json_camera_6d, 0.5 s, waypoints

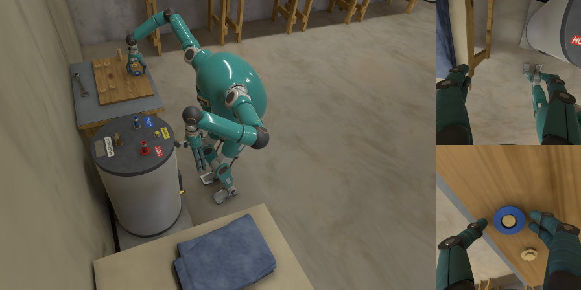R -558 -508 2079, -4 68 73, -100 -6 1, 72, tips 0 -45 146, 12 43 147, -12 44 147. L -104 49 1289, -3 68 73, -50 -65 58, 126, tips 0 75 145, 12 -74 147, -12 -74 147. Base. Camera 2001, 3 -69 -73
{"right": {"position": [-0.558, -0.508, 2.079], "rotation": [-0.053, 0.727, -0.684, -0.998, -0.065, 0.008], "gripper": 0.072, "thumb": [0.000, -0.045, 0.146], "index": [0.012, 0.043, 0.147], "middle": [-0.012, 0.044, 0.147]}, "left": {"position": [-0.104, 0.049, 1.289], "rotation": [-0.865, 0.348, -0.360, -0.500, -0.646, 0.577], "gripper": 0.126, "thumb": [0.000, 0.075, 0.145], "index": [0.012, -0.074, 0.147], "middle": [-0.012, -0.074, 0.147]}, "base": [0.000, 0.000, 0.000]}

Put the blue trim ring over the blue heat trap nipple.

{"right": {"position": [-0.558, -0.508, 2.079], "rotation": [-0.053, 0.727, -0.684, -0.998, -0.065, 0.008], "gripper": 0.047, "thumb": [0.000, -0.031, 0.146], "index": [0.012, 0.030, 0.147], "middle": [-0.012, 0.030, 0.147]}, "left": {"position": [-0.103, 0.049, 1.289], "rotation": [-0.868, 0.340, -0.361, -0.495, -0.642, 0.586], "gripper": 0.126, "thumb": [0.000, 0.075, 0.145], "index": [0.012, -0.074, 0.147], "middle": [-0.012, -0.074, 0.147]}, "base": [0.000, 0.000, 0.000]}
